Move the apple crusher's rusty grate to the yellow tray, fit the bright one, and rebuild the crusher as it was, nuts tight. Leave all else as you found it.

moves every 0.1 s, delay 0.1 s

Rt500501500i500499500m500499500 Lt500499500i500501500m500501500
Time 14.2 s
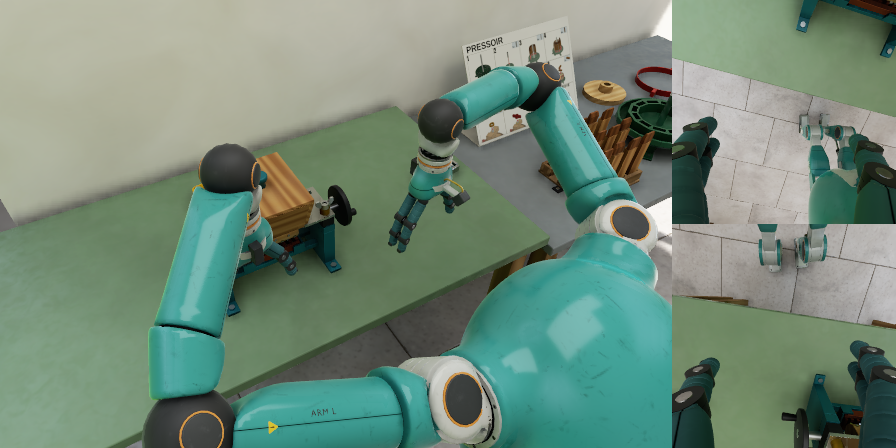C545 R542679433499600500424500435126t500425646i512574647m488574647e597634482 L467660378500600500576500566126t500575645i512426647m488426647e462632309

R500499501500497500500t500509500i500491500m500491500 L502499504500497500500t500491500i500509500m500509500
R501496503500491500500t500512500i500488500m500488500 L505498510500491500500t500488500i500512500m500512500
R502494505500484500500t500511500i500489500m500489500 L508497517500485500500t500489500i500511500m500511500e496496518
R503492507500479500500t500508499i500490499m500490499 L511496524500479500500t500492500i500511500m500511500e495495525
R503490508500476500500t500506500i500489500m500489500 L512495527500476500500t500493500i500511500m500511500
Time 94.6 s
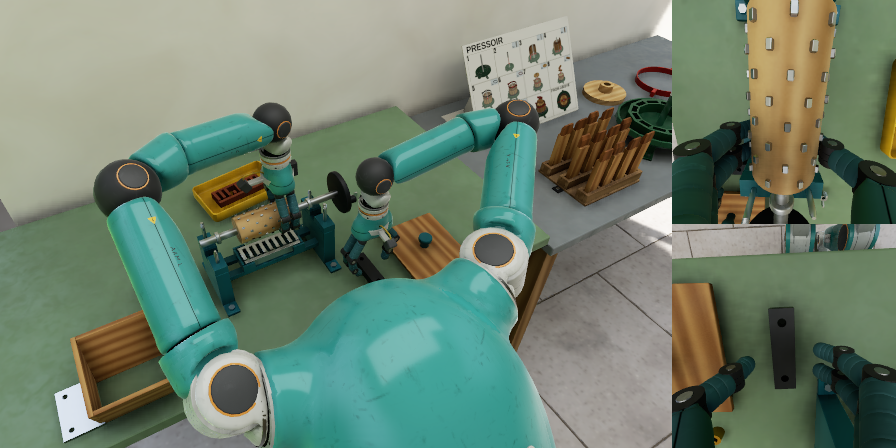C545 R518716444500600500413500451058t500462645i512537647m488537647e587647470 L471695455500600500452500588046t500533645i512469647m488470646e424626397

L500513499e498507503
L500509499e499504502
L500505499e500501501
L500501499
hold
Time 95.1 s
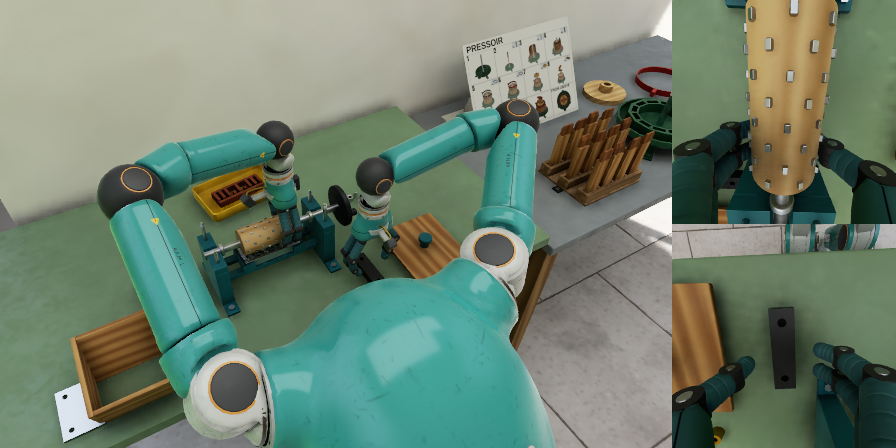C545 R518716444500600500413500451058t500462645i512537647m488537647e587647470 L471703455500600500452500588046t500533645i512469646m488470646e423630399

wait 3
R500500500
R500501501
hold
R500500500
hold
Lt500475492m500518495
L500502500t500487497i500510498m500509498
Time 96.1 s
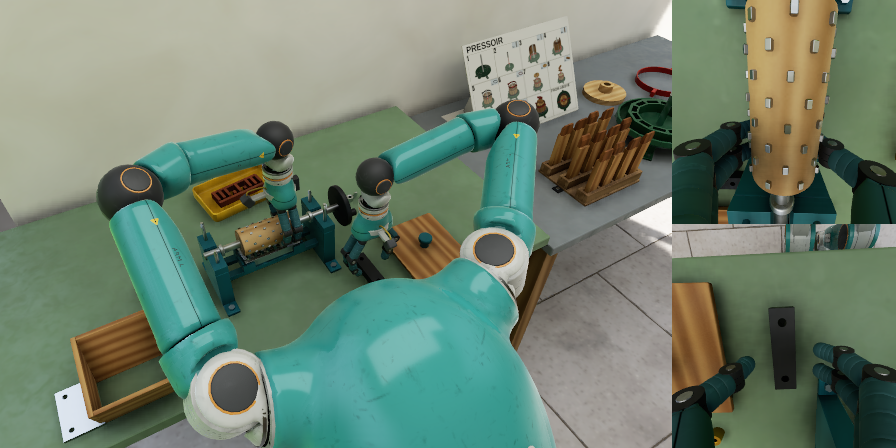C545 R518716444500600500413500451058t500462645i512537647m488537647e587647470 L471703455500600500452500588046t500533645i512470646m488470646e423630399

L500501500t500501500i500501500m500501500
L500497500t500502500i500498500m500498500
L500493500t500504500i500497500m500497500
L500489500t500503500i500496500m500496500
L500485500t500507500i500492500m500492500
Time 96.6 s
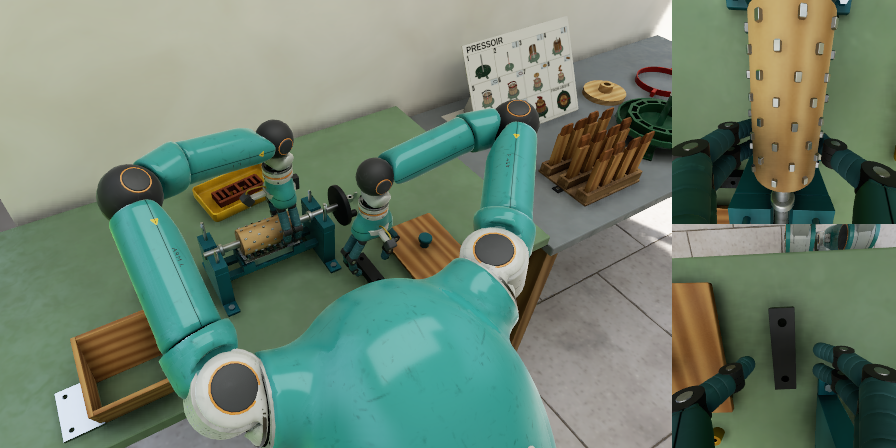C545 R518716444500600500413500451058t500462645i512537647m488537647e587647470 L471702455500600500452500588052t500536645i512467647m488467646e423630398

L500479500t500508500i500490500m500490500
L500474500t500506500i500492500m500492500
L493472497500504500500t500502500i500497500m500497500
L479474492500513500500t500499500
L466479487500521500500
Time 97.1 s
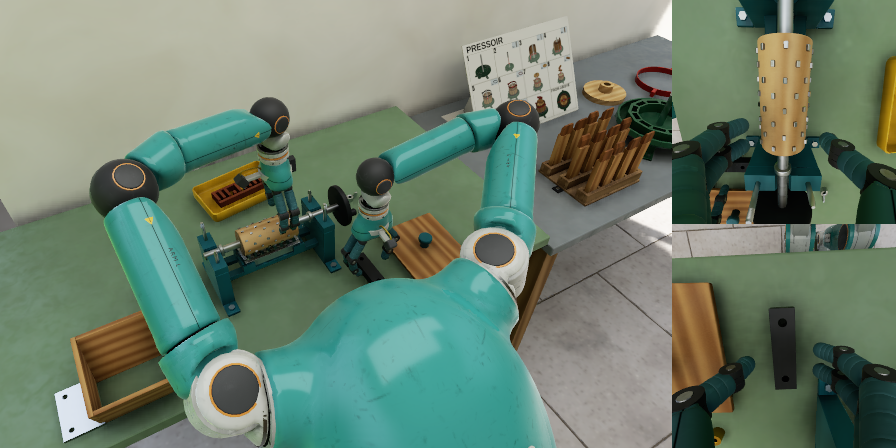C545 R518716444500600500413500451058t500462645i512537647m488537647e587647470 L468688454500600500457500590070t500544646i512457647m488458647e423625396

L458485484499526500500
L456490482499528500500e471502473
L456491482500528500500
L456491482500528500500
L455492482499528501500
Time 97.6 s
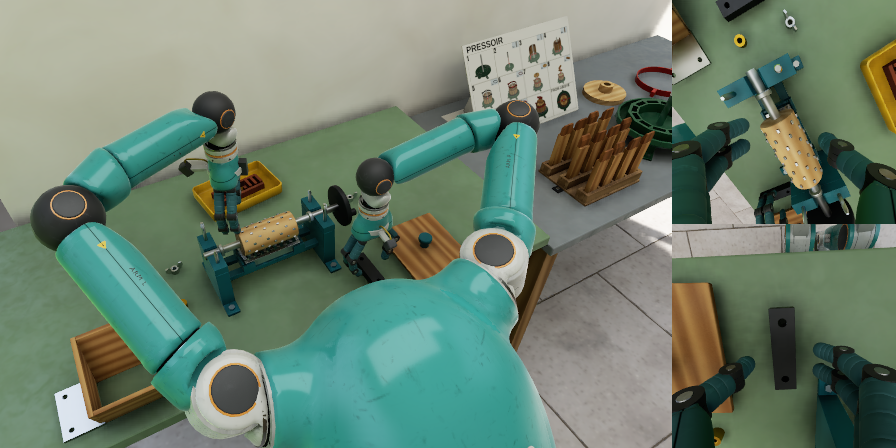C545 R518716444500600500413500451058t500462645i512537647m488537647e587647470 L445681445501600501505499600069t500543646i512457647m488458647e408626382

L455494483500529501500
L455497482500529500500
L457504483499528500500e482509473
L460513484499526500500
L466523487500523500500
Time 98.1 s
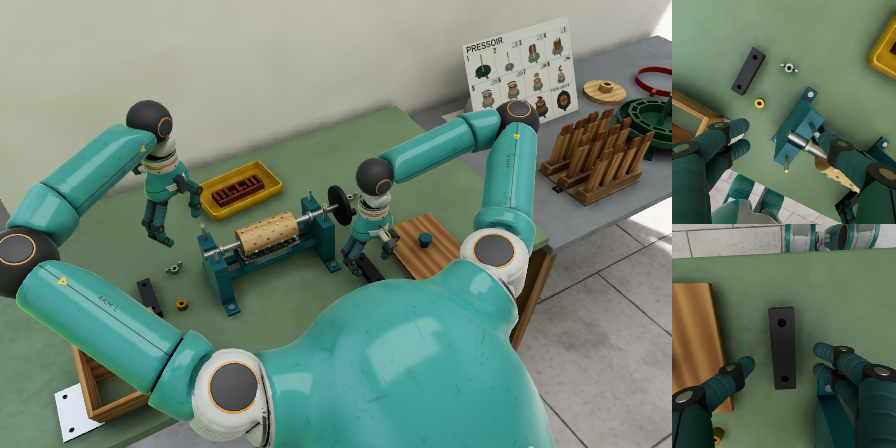C545 R518716444500600500413500451058t500462645i512537647m488537647e587647470 L423680435500600500551500586069t500543646i512457647m488458647e395631366

L472535489500518500500
L477541490500515501500
L479543491500514501500
L479543492500513500500e492514489
L479543492500513499500
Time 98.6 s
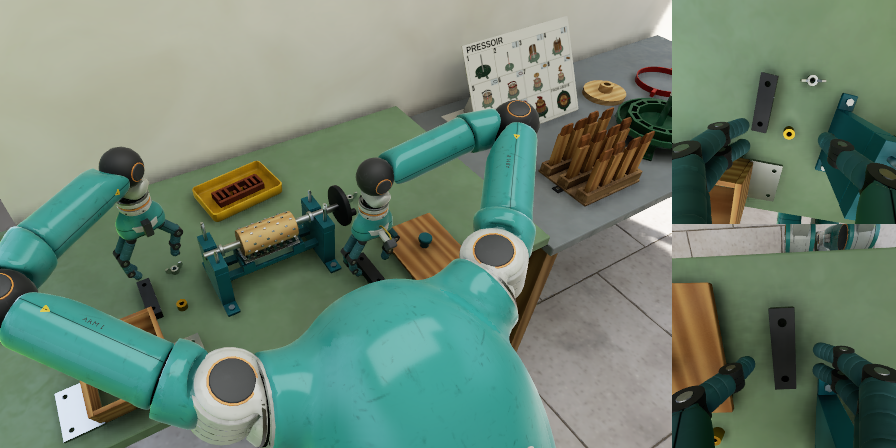C545 R518716444500600500413500451058t500462645i512537647m488537647e587647470 L406701429500600500579500561069t500543646i512457647m488458647e388641357

L482537492500512500500
L486528494500509500500
L492516497501505500500
L497507499
hold
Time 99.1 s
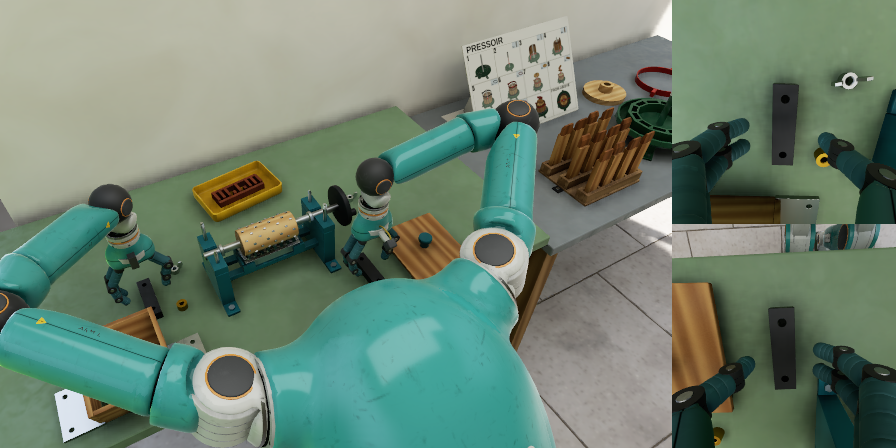C545 R518716444500600500413500451058t500462645i512537647m488537647e587647470 L398716426500600500588500548069t500543646i512457647m488458647e385647353

hold
R500510500t500504500i500496500m500496500 L501510500t500496500i500504500m500504500
R500519500t500505500i500495500m500495500 L501519500t500495500i500505500m500505500
R500518500t500505500i500495500m500495500 L500518500t500495500i500505500m500505500
R500511500t500505500i500495500m500495500 L500511500t500495500i500505500m500505500
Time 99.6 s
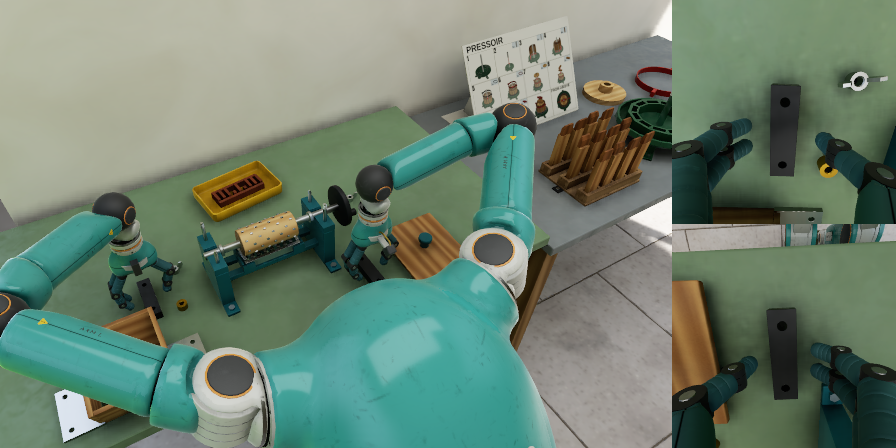C545 R518721444500600500413500451051t500466645i512534647m488534647e586649471 L399722426500600500588500548062t500540646i512461647m488461647e385649353

R500505499500499500500t500505500i500495500m500495500 L501505499t500495500i500505500m500505500
Rt500505500i500494500m500495500 L501501500t500495500i500505500m500505500
Rt500505500i500494500m500495500 Lt500495500i500505500m500505500
Rt500505500i500494500m500495500 Lt500495500i500505500m500505500
Rt500505500i500494500m500495500 Lt500495500i500505500m500505500
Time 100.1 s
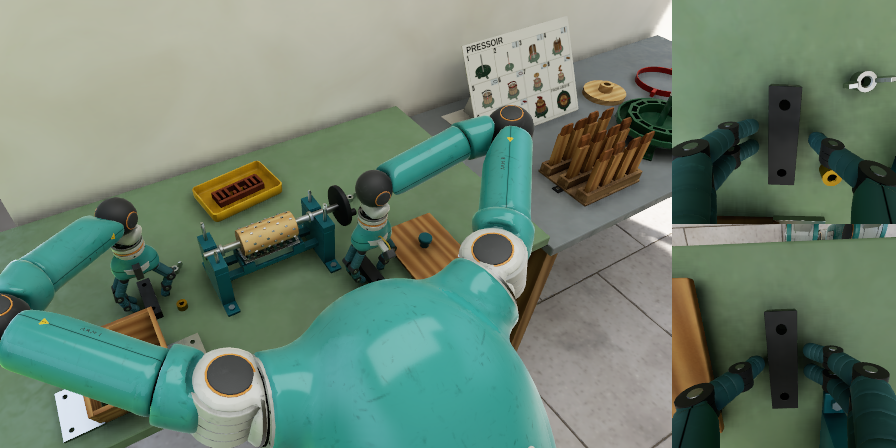C545 R518723444500600500413500450037t500473645i512526647m488527647e585651471 L399724426500600500588500548048t500533646i512468647m488468647e385650354

Rt500505500i500494500m500495500 Lt500495500i500506500m500505500
Rt500505500i500494500m500495500 Lt500495500i500506500m500505500
Rt500505500i500494500m500495500 Lt500495500i500506500m500505500
Rt500499500i500499500m500495500 Lt500495500i500506500m500505500
Rt500499500m500498500 Lt500495500i500506500m500505500
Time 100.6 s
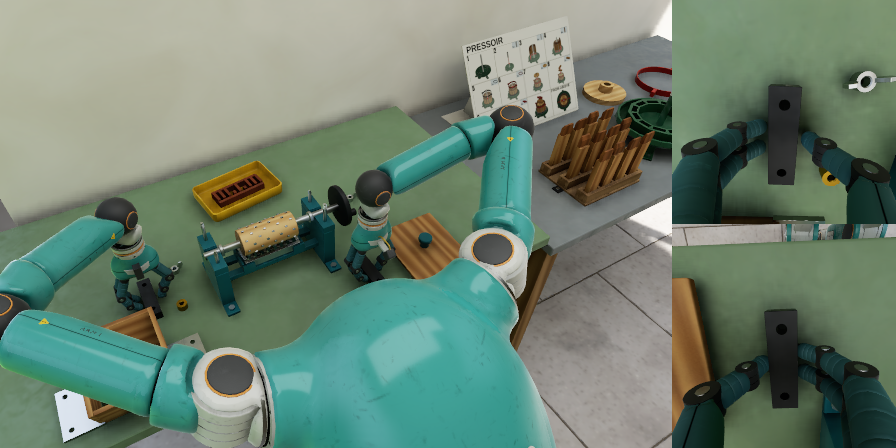C545 R518723444500600500413500450025t500478646i512520647m488521647e585651471 L399724426500600500588500548034t500526646i512475647m488474647e385650354

Rt500510497i500492497m500494498 Lt500495500i500506500m500505500
Rt500520492i500485494m500488495 Lt500495500i500501500m500505500
Rt500526489i500480492m500482493 Lt500499500m500502500
Rt500524489 Lt500491497i500509497m500507498
Lt500483493i500516494m500513495
R500500500t500523490 Lt500477489i500521492m500519493
hold
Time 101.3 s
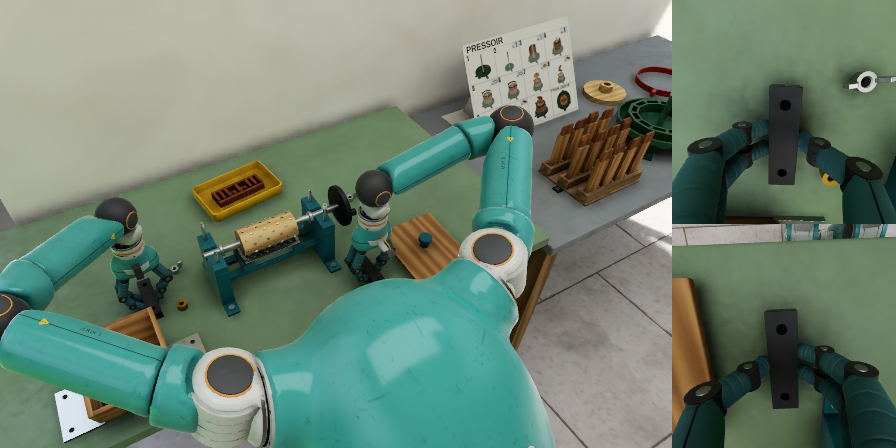C545 R518723444500600500413500450022t500480645i512519647m488519646e585651471 L399724426500600500588500548022t500520645i512480647m488480646e385650354

Lt500477490
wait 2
R500498500 L499498500
R500496500 L499496500
R500493500e500492498 L500492500
R500487500 L502487500
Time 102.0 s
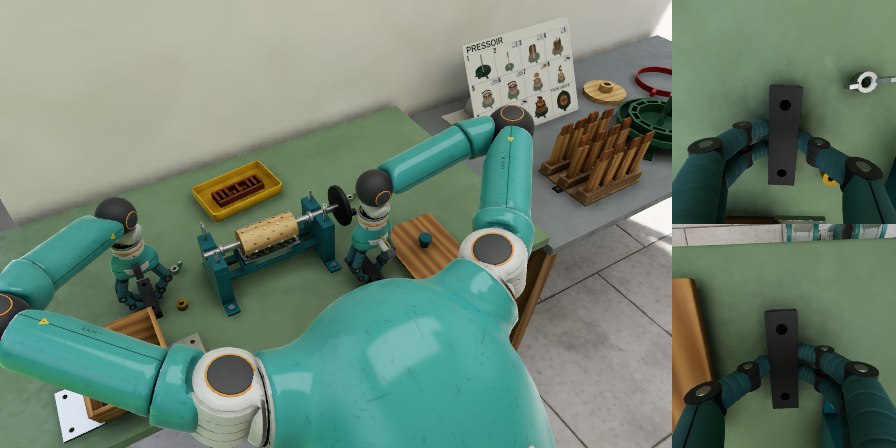C545 R518723444500600500413500450022t500480645i512519647m488519646e585651471 L399724426500600500588500548022t500519645i512480647m488480646e385650354

R498472501 L509473502e503489502
R496456503 L516459504e506481505
R496449504 L522453506
R496449504 L525455506
R494449504 L526455507
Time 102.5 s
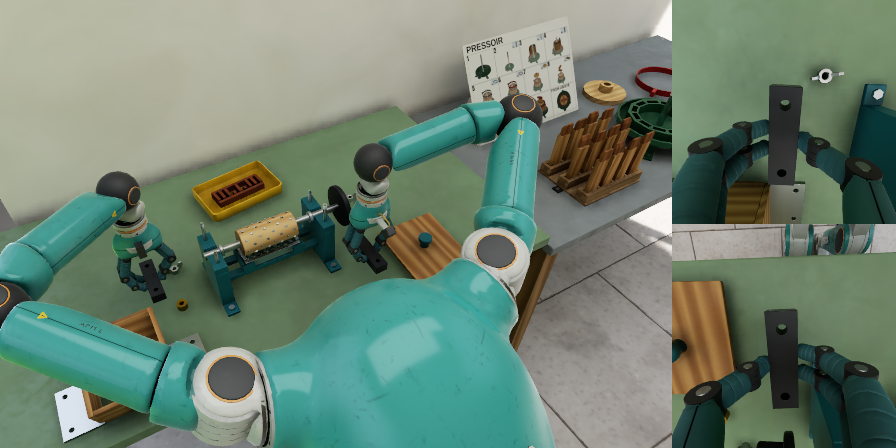C545 R516706445500600500413500450022t500480645i512519647m488519646e587642468 L405707427500600500588500548022t500519645i512480647m488480646e387643355

R493451505 L526456508
R489455508 L527457508
R483461512e483484498 L529460508
R473475519500501500500e474490502 L534468509
R464489526e467496505 L538478510
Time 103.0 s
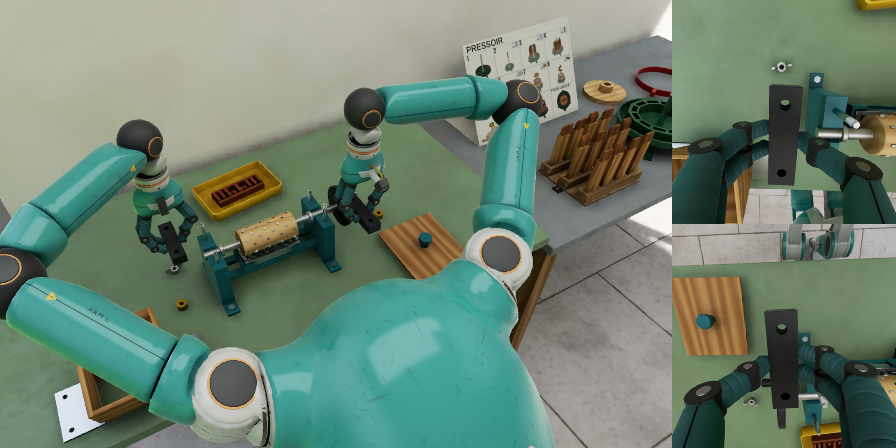C545 R511680449500600500413500450022t500480645i512519647m488519646e582633466 L420684432500600500588500548022t500519645i512480647m488480646e392634362

R460498530 L533491509
R461501529 L524500507
R469503522 L512502503500500500500e506496507
R479503515501500500500 L504500500
R490501507
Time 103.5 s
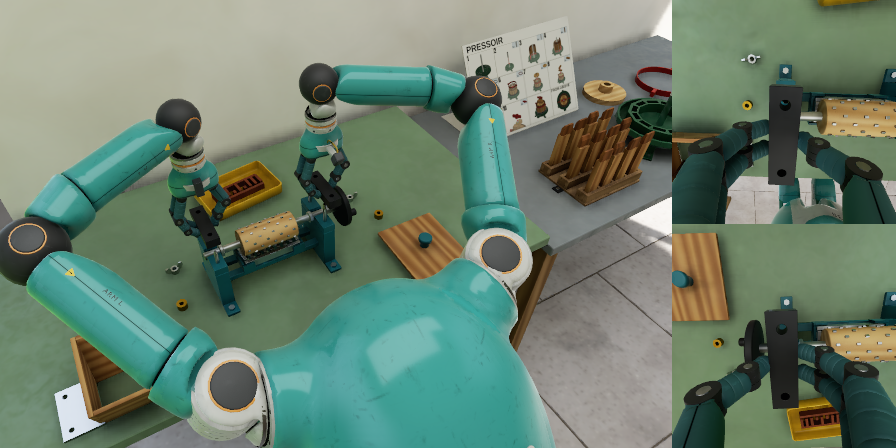C545 R491678463500600499413500451022t500480645i512519647m488519646e564634469 L435679436500600500588500548022t500519645i512480647m488480646e398630371

hold
R500499500
hold
hold
R500501499 L500502499
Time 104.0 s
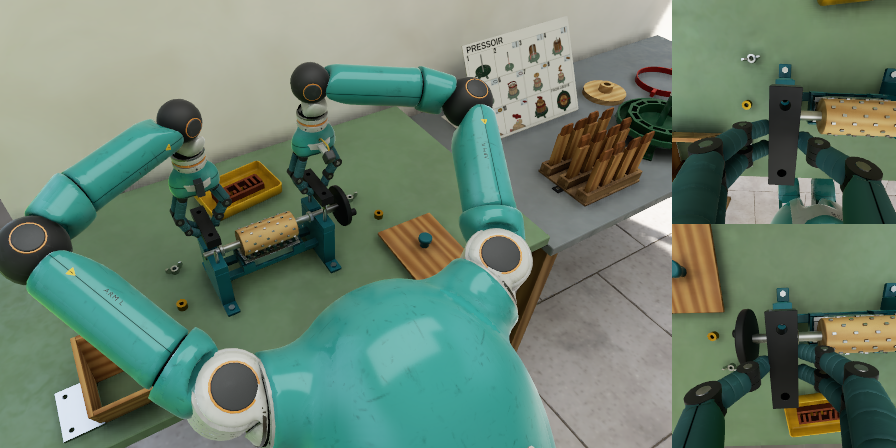C545 R489679465500600500413500451022t500480645i512519647m488519646e561635469 L435679436500600500588500548022t500519645i512480647m488480646e398630371

R500504499 L500504499
R500505499 L500505499
R500504500 L500505500
R500505500 L500505500
R500505500 L500505499
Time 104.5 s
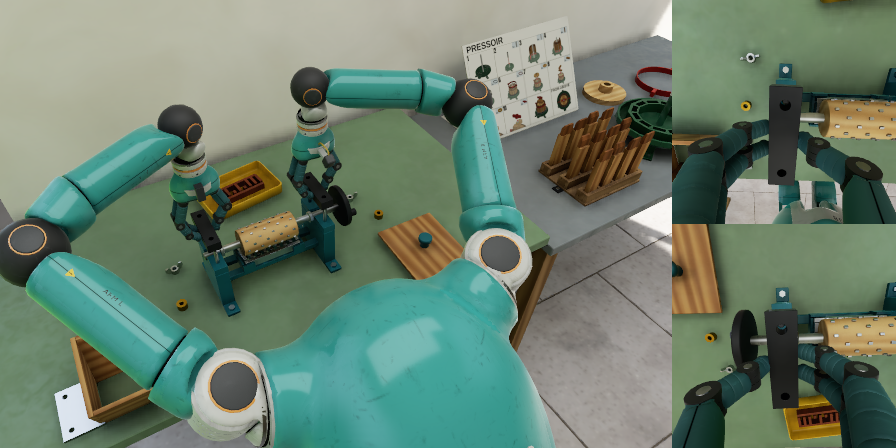C545 R488681465500600500413500451022t500480645i512519647m488519646e562636470 L435682436500600500588500548022t500519645i512480647m488480646e397631371

hold
R500500499 L500500500500499500500
R500499499
hold
hold
R500499500 L500499500
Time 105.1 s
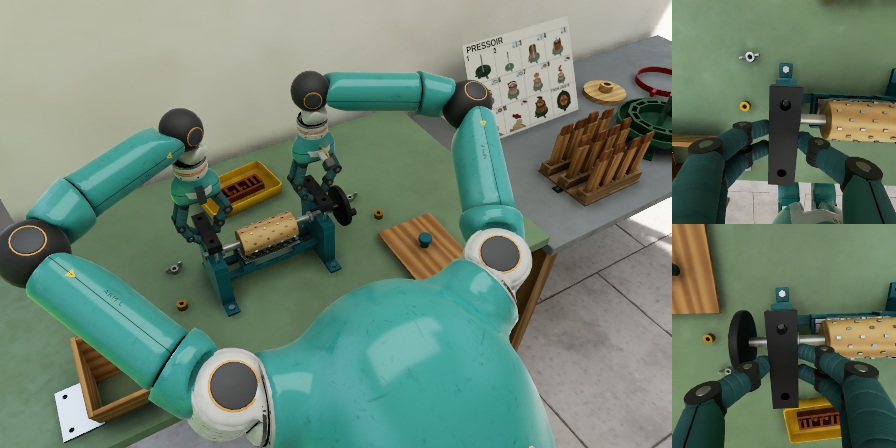C545 R488683465500600500413500451022t500480645i512519647m488519646e562636470 L435684436500600500588500548022t500519645i512480647m488480646e397632371

R500500500 L500500500
R500502500 L500502500
R500504500i500481493m500482492 L500504500
R500504499 L500504499
R500504499e502499500 L500504499
R500505500e502499500 L500505500m500519493
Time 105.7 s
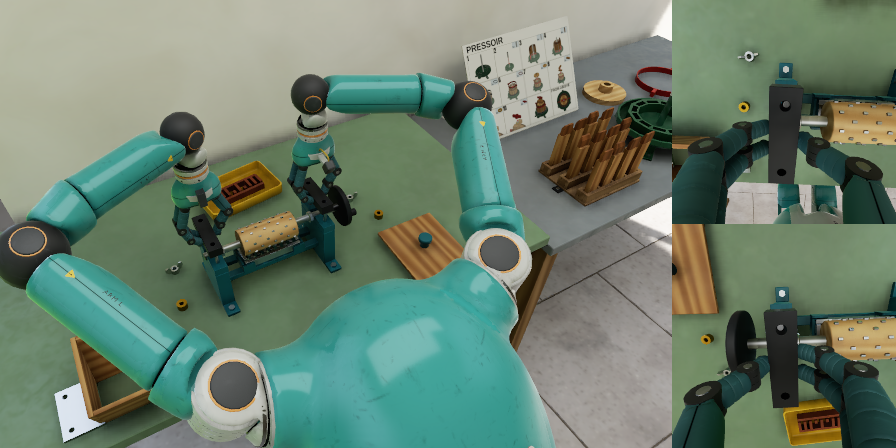C545 R488685465500600500413500451022t500480645i512519646m488519646e562637470 L435685435500600500588500548022t500519645i512480646m488480647e397632371

R500506500 L500506500
R500498500 L500499500
hold
hold
L500498500
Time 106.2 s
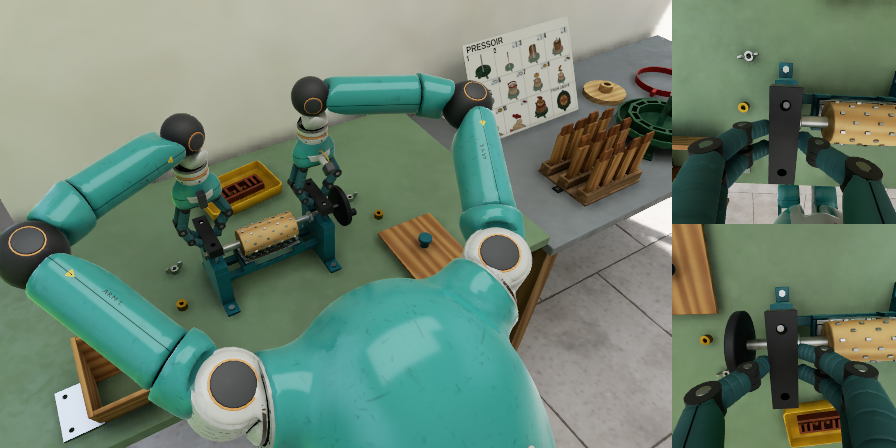C545 R489686465500600500413500451022t500480645i512519647m488519646e562637470 L435686435500600500588500548022t500519645i512480646m488480647e397632371

hold
hold
hold
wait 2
R500500500 L501500499
R500503500 L501502499
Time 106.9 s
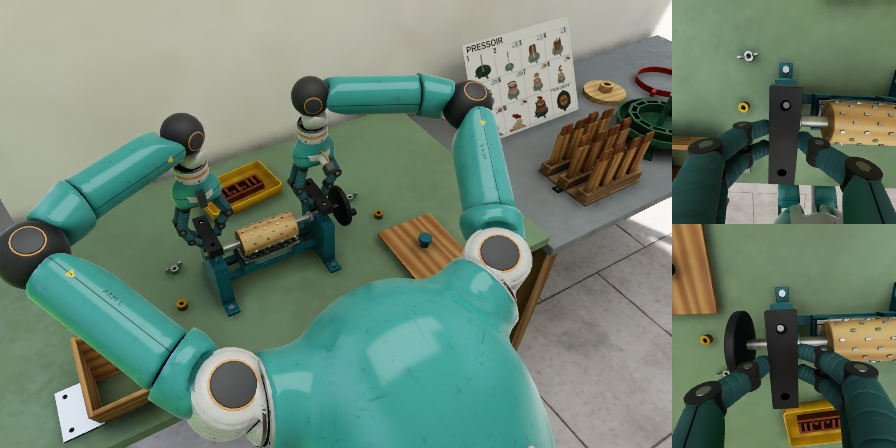C545 R488686465500600500413500451022t500480645i512519647m488519646e562637470 L435686436500600500588500548022t500519645i512480646m488480647e397632371

R500505499 L500504500
R500505499 L500504500
R500504500 L500504499
R500504500 L500503499
R500504500 L500503500
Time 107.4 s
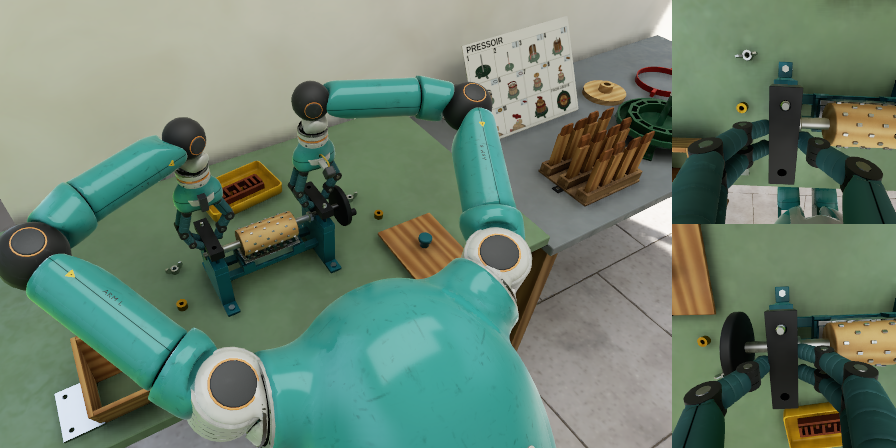C545 R489688465500600500413500451022t500480645i512519647m488519646e562638471 L435688435500600500588500548022t500519645i512480646m488480647e396633371

R500504499 L500504500
R500504499 L500504500
R500505499 L500504500
R500505500 L500504499
R500505500 L500504499
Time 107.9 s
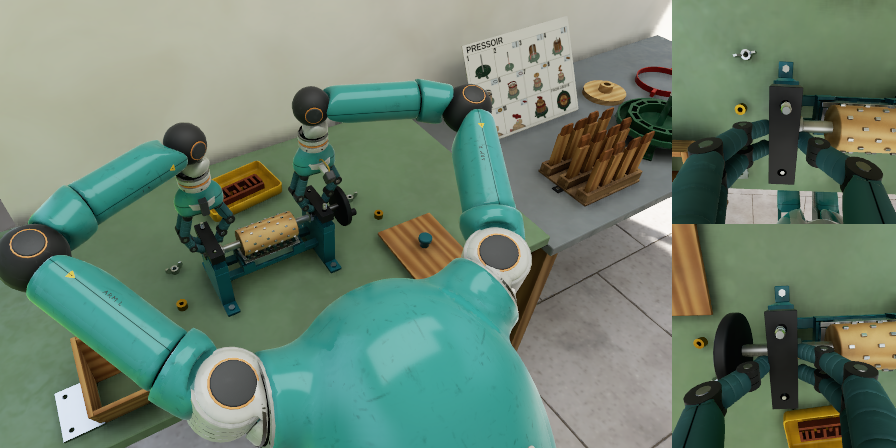C545 R489691465500600500413500451022t500480645i512519647m488518646e562639471 L435691436500600500587500548022t500519645i512480646m488480647e396634372

R500504500 L500503500
R500504499 L500504500
L500504499i500519494m500519492
L500503499
L500502500
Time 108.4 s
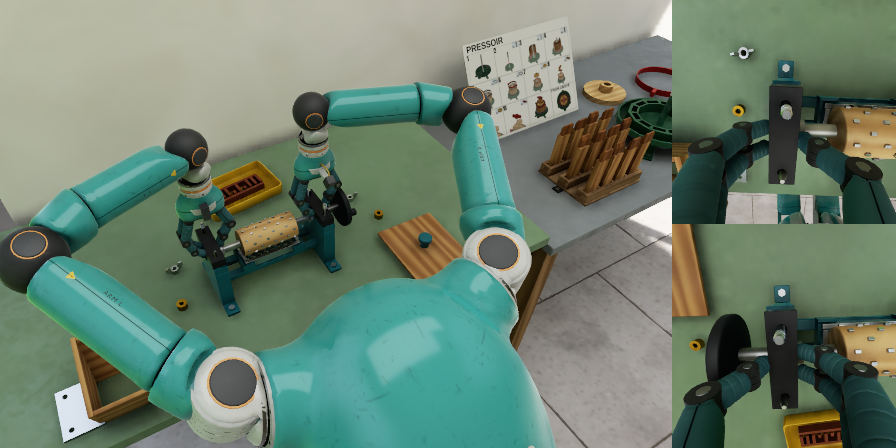C545 R489694465500600500413500451022t500480645i512519647m488518646e562641471 L435693435500600500588500548022t500519645i512480646m488480647e395636372

hold
hold
Rt500520492i500484495m500485495 Lt500480492i500516495m500516494
Rt500508497i500493498m500494498 Lt500492497i500507498m500507498
R500498500t500499500i500501500m500501500 L499499500t500501500i500499500m500499500
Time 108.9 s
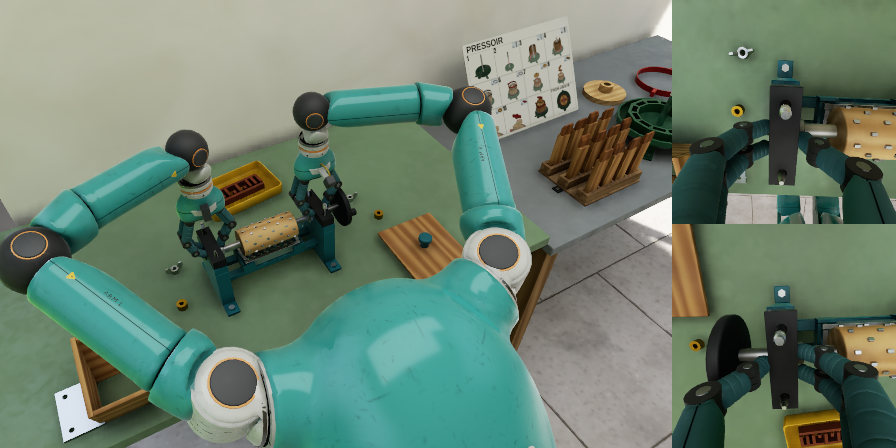C545 R489693465500600500413500451022t500479645i512519647m488519646e562641471 L435694435500600500587500548022t500520645i512480647m488481646e395636372

R500497500t500498500i500502500m500502500 L499497500t500502500i500498500m500498500
R499494500t500498500i500503500m500503500 L500494500t500502500i500497500m500497500
R500491500t500497500i500504500m500504500 L501491500t500503500i500496500m500496500
R500488500t500490500i500511500m500510500 L500488500t500510500i500490500m500490500
R502484501500499500500m500510500 L499485498i500490500
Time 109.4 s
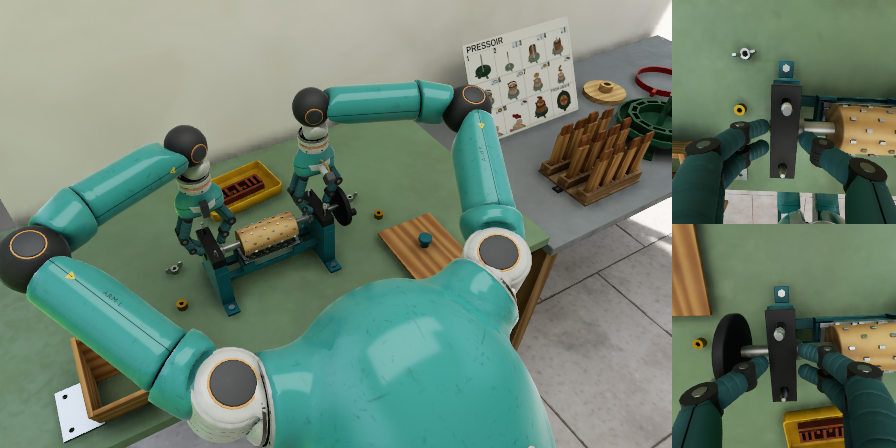C545 R489690465500600500413500451031t500475646i512523647m488523646e562640471 L435691435500600500587500549031t500524646i512476647m488477647e396635372

R510475500500493500500 L493481486i500493499m500493500
R521468499500485500500t500498500e518487495 L485480472
R531478498500477500500e529493496 L480488462
R538493499500471500500e536502497 L478498458
R542502500500469499500e540506496 L478507458
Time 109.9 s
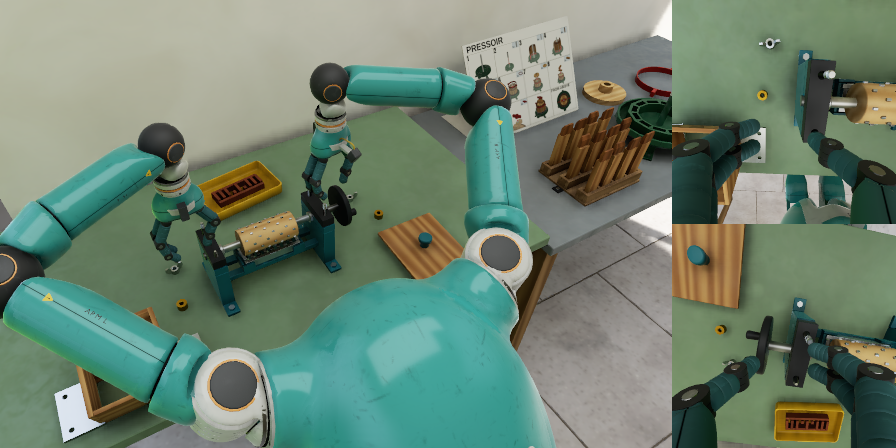C545 R499679464500600500430500429048t500467646i512532647m488532646e570635469 L428683422500600501588500548047t500533646i512468646m488468647e392633360

R542504499500469499500 L478512459
R541508499499469500500 L478514458
R541514499499469500500 L478515458499501500500
R540524499500470499500 L478515459
R538533499500472499500 L478515459
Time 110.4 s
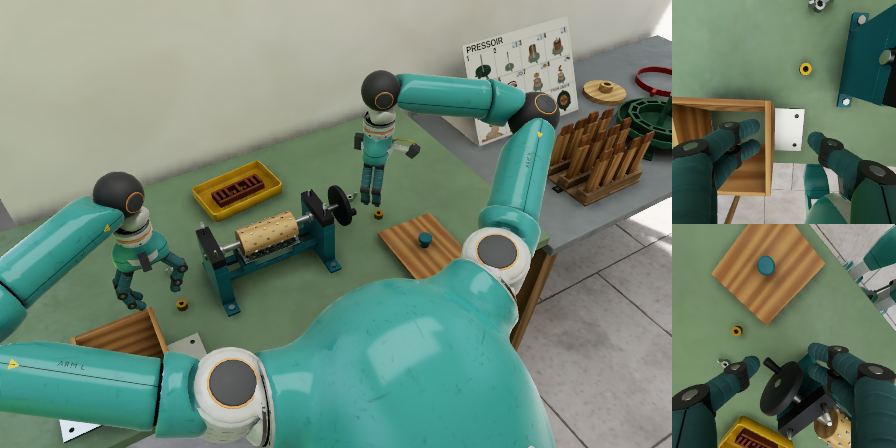C545 R522684464499600500481500402048t500467646i512532647m488532646e593640466 L416690399500600500588500548047t500533646i512468646m488468647e386639333

R536536499500473500500 L478515459
R536536499499473500500 L479514461
R536536499499473499500 L483511469
R535536499500473499500 L488508479
R528528499500478500500 L494504489
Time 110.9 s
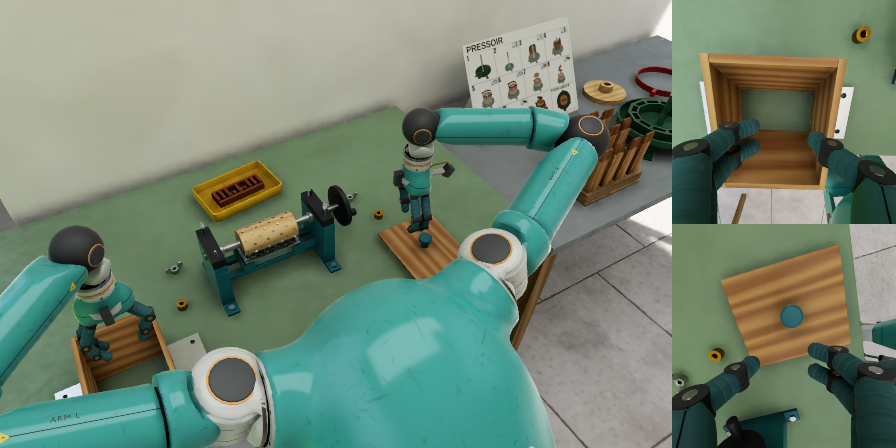C545 R542704463500600500532500405048t500467646i512532647m488532646e614646455 L405697379500600500588500548048t500533646i512468646m488468647e390645307

R519519499500485500500 L499501497500500500500
R509510500500493500500
R503503500500498500500
R500499500
hold
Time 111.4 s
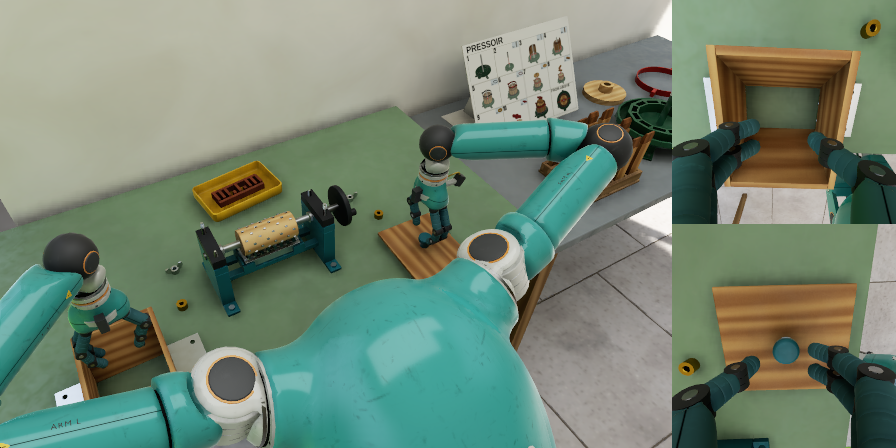C545 R549711463500600500549500413048t500467646i512532647m488532646e622646448 L404698377500600500588500548048t500533646i512468646m488468647e391645304

hold
hold
R500513501500501500500t500505500i500494500m500495500 L500510499t500508500i500492500m500492500
R500524502500502500500 L500519499t500514500i500486500m500486500
R500522501t500505500 L500521500t500513500m500487500
R500514500t500505500i500494500m500495500 L500518500
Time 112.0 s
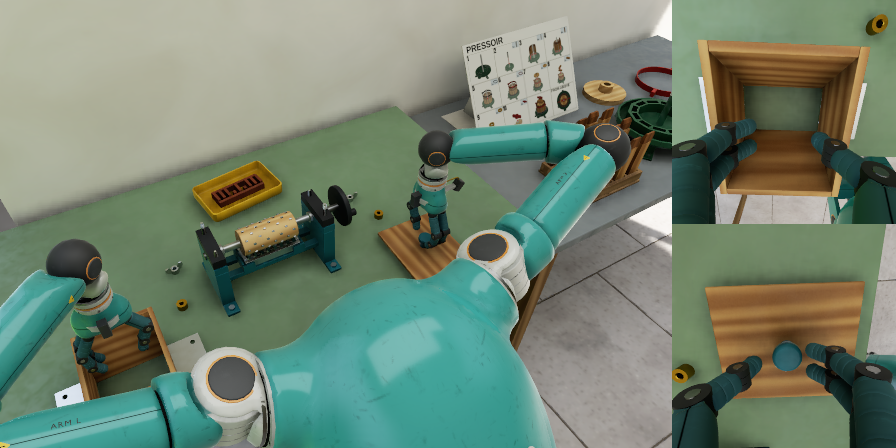C545 R549716463500600500548500412041t500470646i512528647m488529646e621647449 L404702377500600500588500548060t500539646i512462647m488462647e392646303

Rt500505500i500494500m500496500 L500513499
Rt500505500i500494500m500496500 L501508500
R500500500t500505500i500494500m500496500 L500504500
Rt500505500i500494500m500496500 L500501500
Rt500505500i500499499m500496500
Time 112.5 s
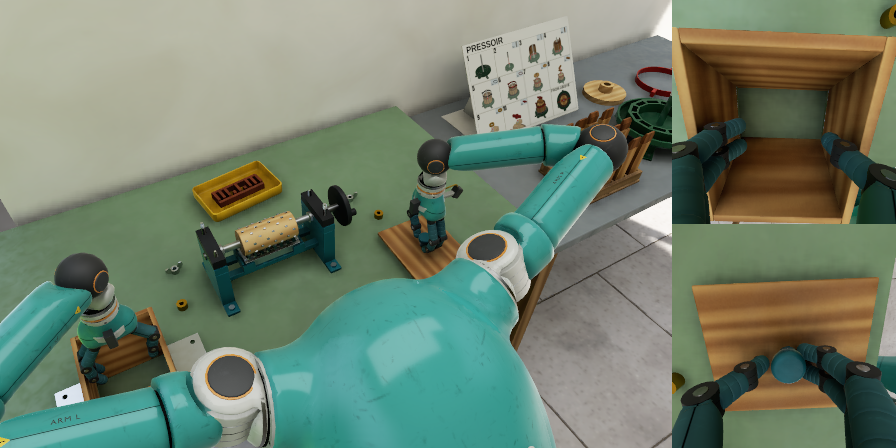C545 R549720464500600500548500412027t500477646i512521647m488523646e621648449 L404709377500600500588500548075t500547646i512454646m488454647e391646304

Rt500505500i500500499m500496500
Rt500505500m500496500
Rt500500499m500496500 Lt500511500i500490500m500490500
Rt500499500m500496500 Lt500501502i500494501m500493501
Rt500505498i500496499m500498499 Lt500500502i500494501m500494501
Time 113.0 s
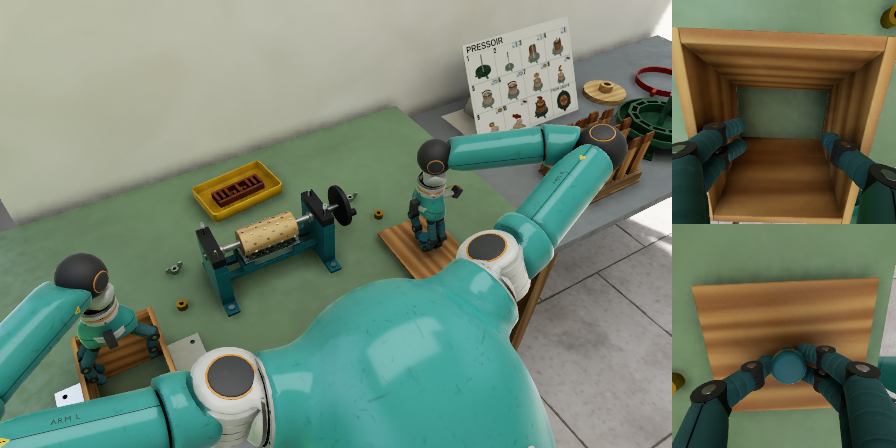C545 R549720464500600500548500412019t500483646i512520647m488518647e621648449 L404708377500600500588500548079t500549646i512453647m488453647e391646304

Rt500515495i500490497m500492497 Lt500496503i500496501m500495501
Rt500523489i500484494m500486494 Lt500501502i500496501m500495501
Rt500523489i500482493m500484493 Lt500505501i500495501m500494501
Rt500520490i500481493m500484493 Lt500508500i500495501m500493500
Rt500519491 Lt500509500i500494500m500491499
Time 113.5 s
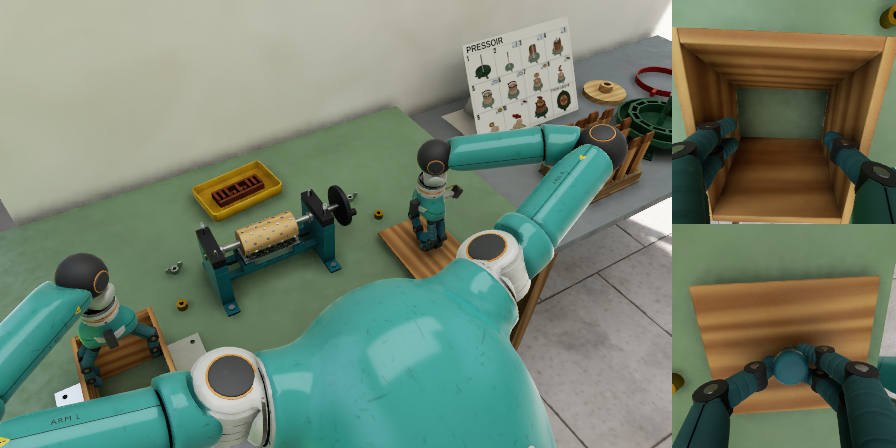C545 R549720464500600500548500412012t500488644i512519646m488515646e621648449 L404708377500600500588500548089t500551649i512445648m488444649e391646304

L499500500500500499500t500512498i500491499m500487497
Lt500516497i500487498m500483496
Lt500521494i500484496m500483495
Li500483495m500483495
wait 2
R500498500 L500499500
R500496500 L501497499
R500493500 L501493499
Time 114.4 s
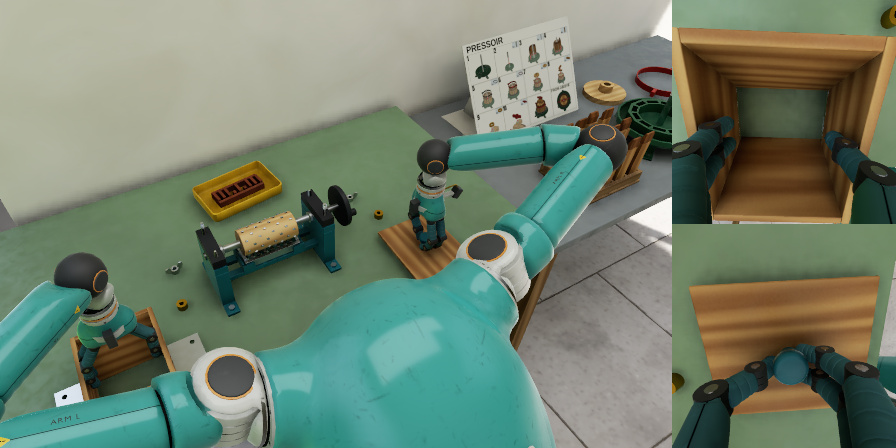C545 R549720464500600500548500412012t500488644i512519646m488515645e621648449 L404708377500600500588500548093t500552650i512441650m488442650e391646304

R500487500 L501486501
R498472502 L504471506
R495456504 L508455511
R493449505 L511450515
R492449505 L513451517
